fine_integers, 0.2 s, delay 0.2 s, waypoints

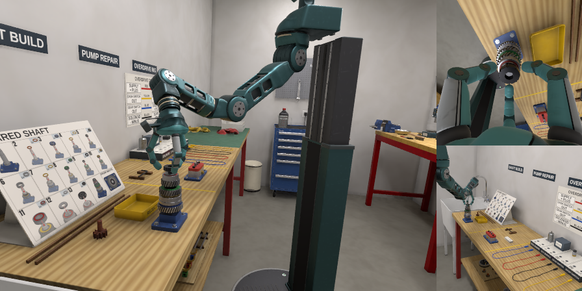R 541 296 178, 0 0 -100, 32 -95 0, 50, tips 0 -34 152, 29 17 152, -29 17 152. Base. Camera 526 1030 381, -16 -97 -19, -99 16 4
54110,29627,17792,30959,5121,11,5030,0,-3376,15184,2906,1678,15227,-2861,1652,15202,0,0,0

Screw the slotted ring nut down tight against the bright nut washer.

55851,27833,17792,30963,5066,7,3934,0,-3353,15185,2937,1649,15221,-2837,1622,15194,4,0,-4
